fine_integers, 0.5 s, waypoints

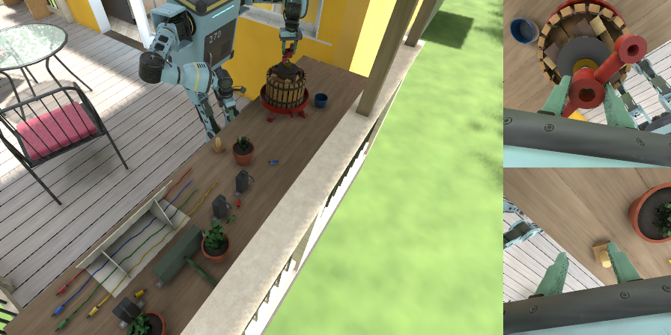R 381 -308 203, 3 6 -100, 86 -51 0, 56. L 459 116 372, -1 0 -100, -75 -66 1, 46. Base. Camera 1121 -1160 1168, -36 51 -78, 82 58 0
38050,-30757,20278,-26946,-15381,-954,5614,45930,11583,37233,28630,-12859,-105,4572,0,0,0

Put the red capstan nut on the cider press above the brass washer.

36874,-40069,12204,-25634,-18040,-25,5614,45872,11650,37387,28641,-12852,-109,3579,-5,-19,0
